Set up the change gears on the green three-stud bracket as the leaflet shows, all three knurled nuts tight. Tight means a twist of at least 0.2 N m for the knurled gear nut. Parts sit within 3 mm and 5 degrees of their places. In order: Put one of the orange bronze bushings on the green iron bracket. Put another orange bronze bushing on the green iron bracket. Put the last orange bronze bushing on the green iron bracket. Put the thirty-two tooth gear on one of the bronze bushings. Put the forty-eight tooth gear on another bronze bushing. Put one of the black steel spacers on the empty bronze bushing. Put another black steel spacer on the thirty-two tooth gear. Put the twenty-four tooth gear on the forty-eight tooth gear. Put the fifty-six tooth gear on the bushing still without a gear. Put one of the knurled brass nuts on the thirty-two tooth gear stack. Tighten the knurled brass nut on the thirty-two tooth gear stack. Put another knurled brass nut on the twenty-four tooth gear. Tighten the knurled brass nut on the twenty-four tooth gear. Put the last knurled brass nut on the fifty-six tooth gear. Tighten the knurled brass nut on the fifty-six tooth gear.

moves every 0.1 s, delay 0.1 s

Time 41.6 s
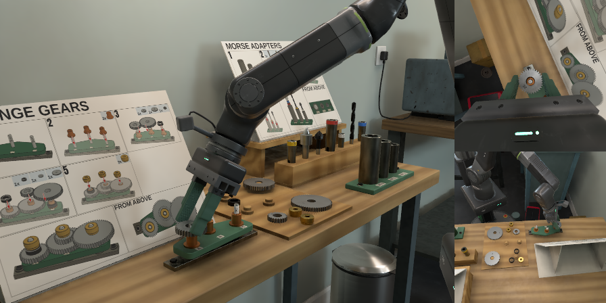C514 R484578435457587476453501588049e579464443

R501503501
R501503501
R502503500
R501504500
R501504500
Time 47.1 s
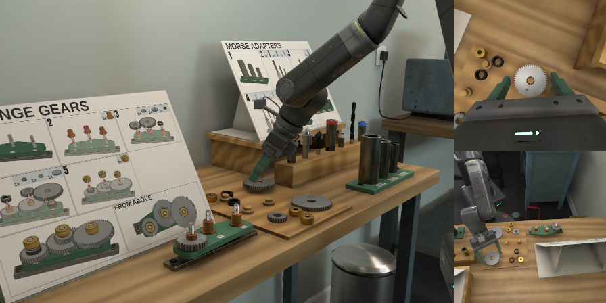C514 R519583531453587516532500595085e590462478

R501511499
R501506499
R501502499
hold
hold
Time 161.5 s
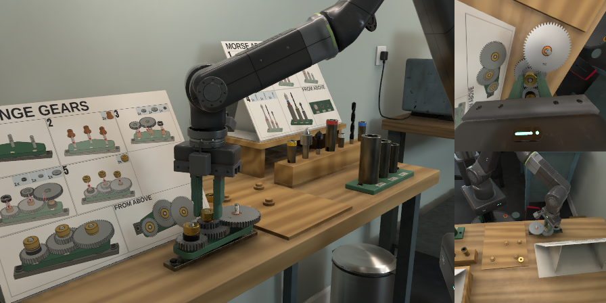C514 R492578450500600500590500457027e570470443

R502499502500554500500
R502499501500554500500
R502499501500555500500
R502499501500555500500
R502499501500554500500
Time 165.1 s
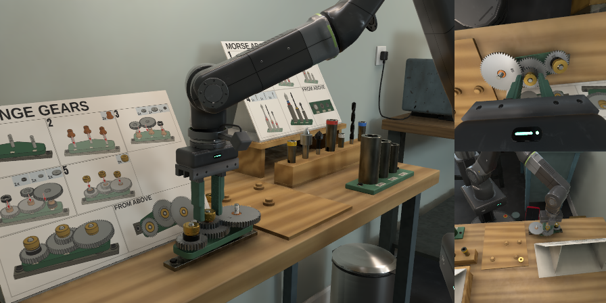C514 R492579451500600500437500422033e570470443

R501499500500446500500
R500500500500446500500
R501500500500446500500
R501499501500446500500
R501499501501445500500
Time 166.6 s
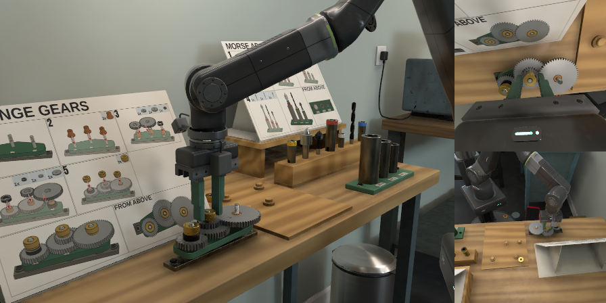C514 R492579450500600500564500577033e570470443

R501499501500450500500
R501499501500469500500
R501499500500489500500
hold
R501499500500500500481
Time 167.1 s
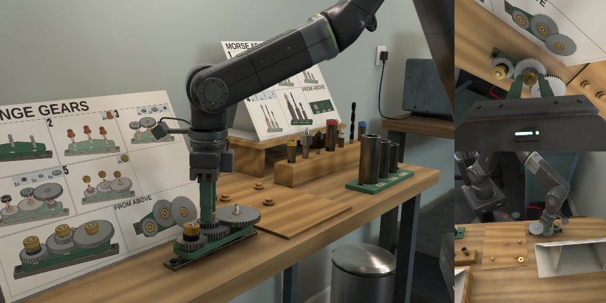C514 R492579450500600500510500599033e570470443

hold
hold
hold
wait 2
R501499501500504500500
R501499501500524500500
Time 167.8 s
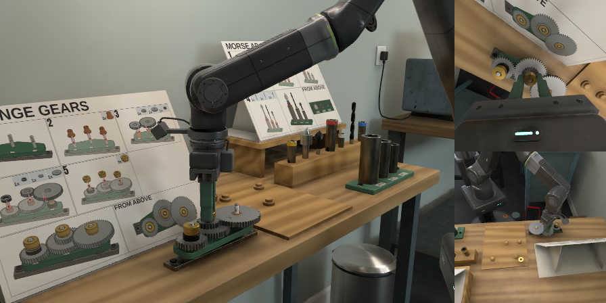C514 R492579450500600500511500599027e570470443

R501499501500544500500
R501499501500552500500
R501499501500554500500
R501499501500555500500
R501499501500554500500
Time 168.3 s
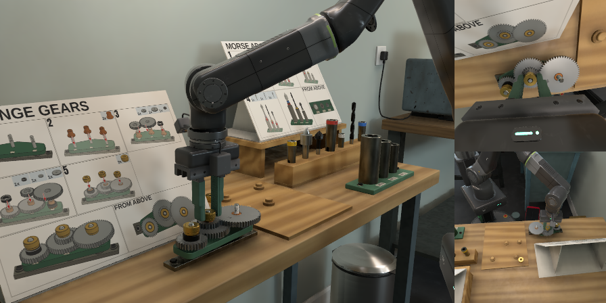C514 R492579450500600500583500556027e570470443

R501499501500554501500
R501499501500555501500
R501499501500554500500
R501499501500554500500
R502499501500554500500
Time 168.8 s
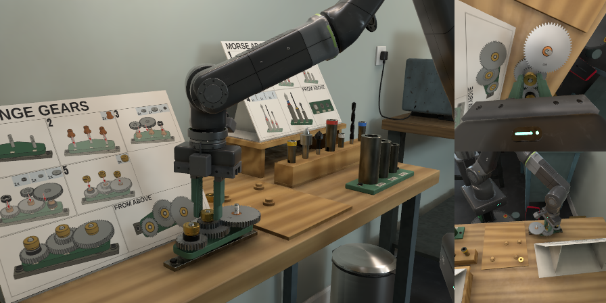C514 R492579450500600500590500457027e570470443

R502499501500554500500
R502499501500555500500
R502499501500555500500
R502499501500554500500
R502499501500554500500
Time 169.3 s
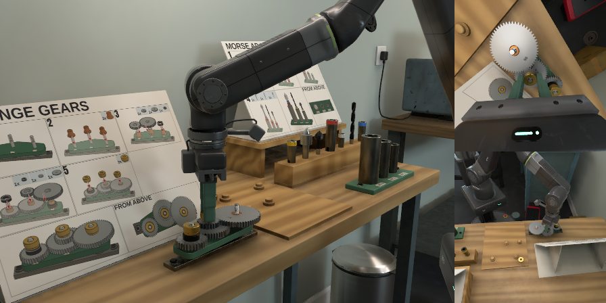C514 R492579450500600500508500400027e570470443

R502499501500554501500
R502499501500555501500
R502499501499555500500
R502499501499554500500
R502499501500554500500
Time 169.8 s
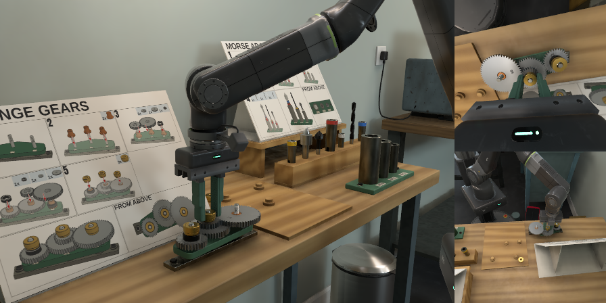C514 R492579450500600500418500443027e570470443

R501499501500554500500
R501499501500554500500
R501499501500555500500
R501499501500555500500
R501499501500554500500
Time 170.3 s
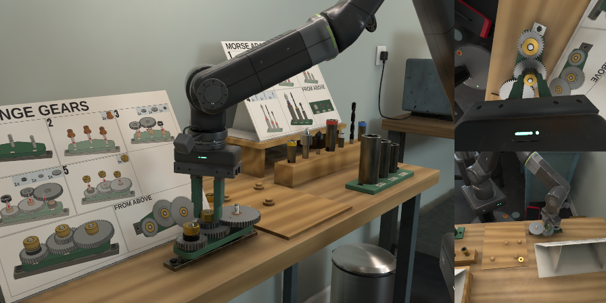C514 R492579450500600500409500542027e570470443

R501499501500554500500
R501499501500551501510
R501499501500531501506
R501499501500510500500
hold
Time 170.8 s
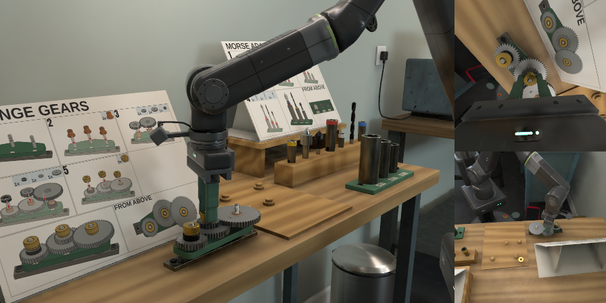C514 R492579450500600500466500594027e570470443

R501499501500500500500
hold
hold
hold
R501499500500477500500
R501499500500454500500
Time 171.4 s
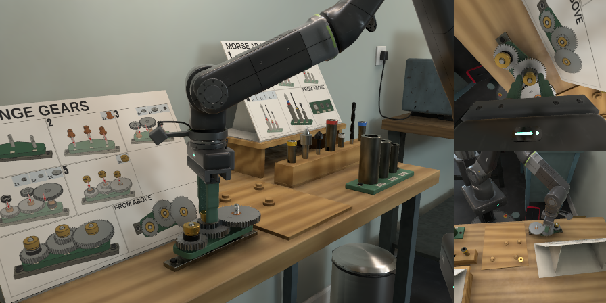C514 R492579451500600500462500592033e570470443

R501500500500446500500
R501500500500446500500
R501499500500446500500
R501499500500445500500
R502499501500445500500
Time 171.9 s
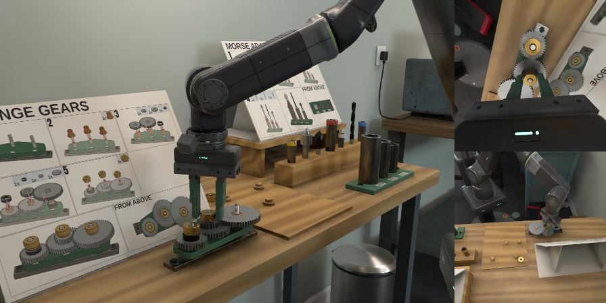C514 R492579450500600500401500515033e570470443

R502499501500446500500
R501499500500446500500
R500499500500446500500
R501499500500446500500
R501499501500446500500
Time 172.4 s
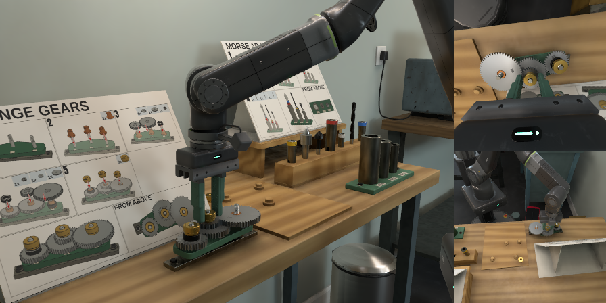C514 R492579450500600500437500423033e570470443

R501499500500446500500
R501500500500446500500
R501500500501445500500
R501499501501445500500
R501499500500446500500
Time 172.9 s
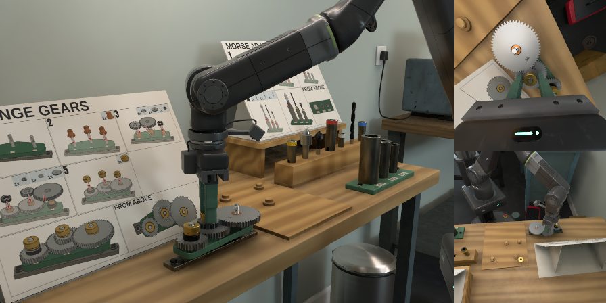C514 R492579450500600500535500406033e570470443

R501499500500446500500
R501499501500446500500
R501499501500446500500
R501499500500446500500
R501499500500446500500
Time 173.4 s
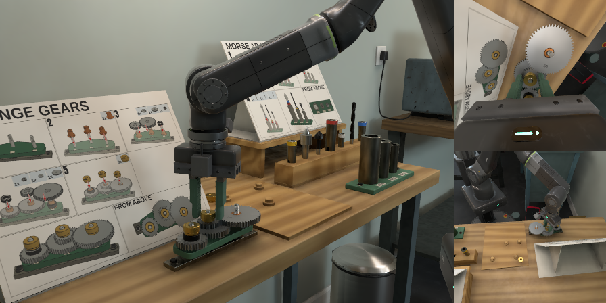C514 R492579451500600500598500483033e570470443

R501499500500445500500
R501499500500445500500
R501499500500446501500
R501499501500446501500
R501499501500446500500
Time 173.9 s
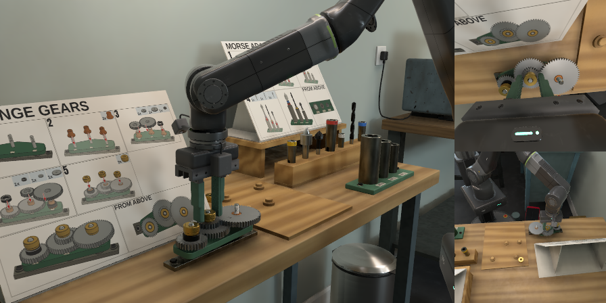C514 R492579450500600500565500576033e570470443

R501500500500450500500
R501500500500469500500
R501499500500489500500
hold
R501499501500500500481
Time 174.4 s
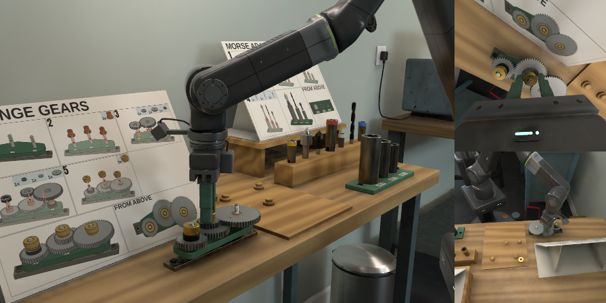C514 R492579450500600500511500599033e570470443

hold
hold
hold
hold
hold
R501499500500504500500
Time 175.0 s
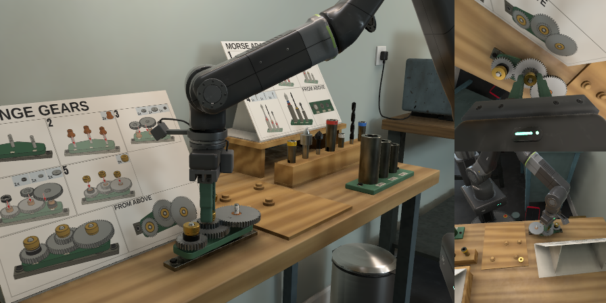C514 R492579450500600500511500599027e570470443

R501499500500523500500
R501499500500544500500
R501499500500553500500
R501499500500554500500
R501499500500554500500
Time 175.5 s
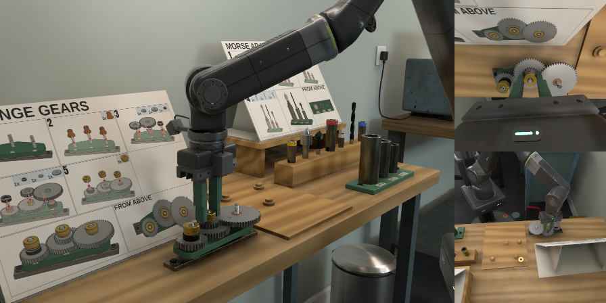C514 R492579450500600500569500572027e570470443

R501499500500554500500
R501499500500555500500
R501499500500555500500
R501499500500554500500
R501499500500554500500
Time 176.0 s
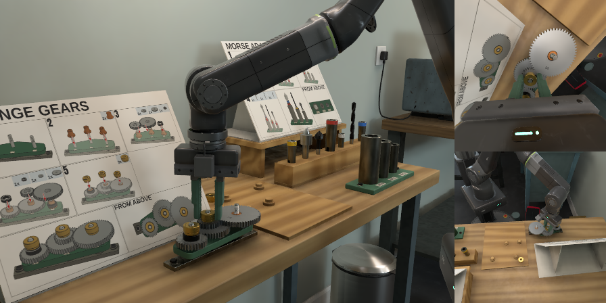C514 R492579450500600500597500476027e570470443

R501499500500554500500
R501499500500554500500
R501499500500555500500
R501499500500555500500
R502499500500555500500
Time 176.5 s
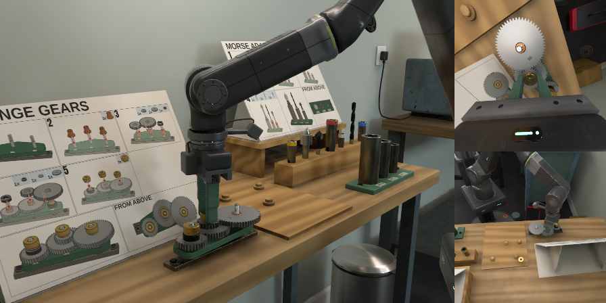C514 R492579450500600500529500404027e570470443

R502499500500555501500
R501499500500555501500
R501499500500555500500
R500499501500554500500
R501499501500554500500
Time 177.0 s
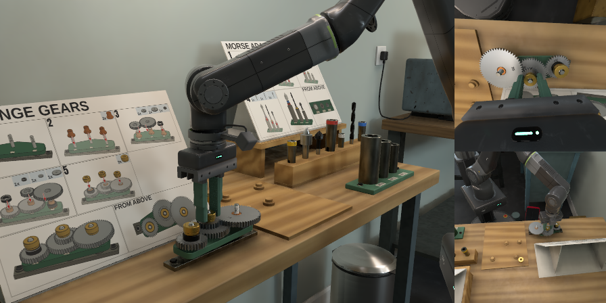C514 R492579450500600500432500427027e570470443

R501499501500555500500
R501499500500555501500
R501499500500555501500
R501499500500555500500
R501499501499555500500
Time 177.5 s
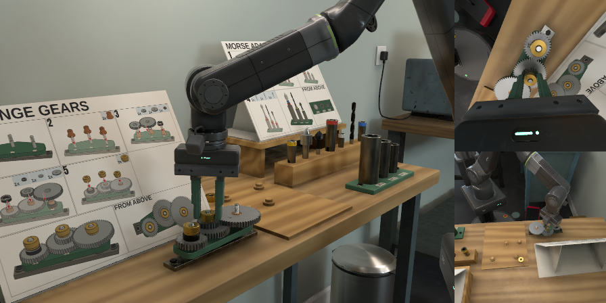C514 R492579450500600500402500521027e570470443

R502499501500555501500
R502499501500555501500
R501499500500551500510
R501499500500532500506
hold
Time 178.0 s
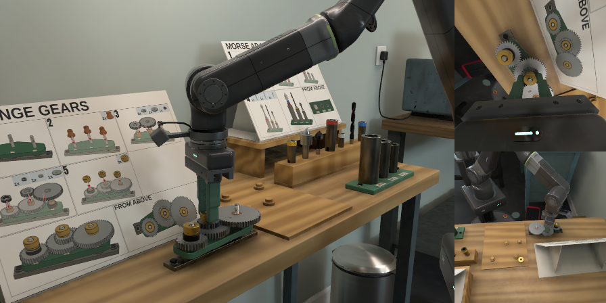C514 R492579450500600500462500593027e570470443

hold
hold
hold
hold
hold
R501499500500477500500
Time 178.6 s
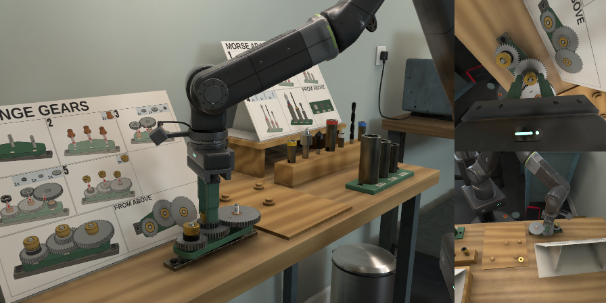C514 R492579450500600500466500594033e570470443

R501499500500454500500
R501498501500447500500
R501498501500446500500
R501498500500445500500
R501499500500445500500
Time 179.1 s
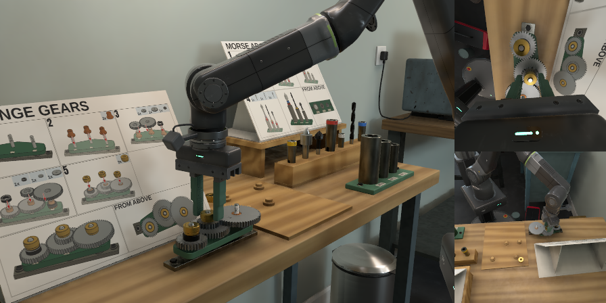C514 R492579450500600500411500545033e570470443

R501498501500446500500
R501498501500446500500
R501498500500446500500
R501498500500449500500
R501497500500467500500
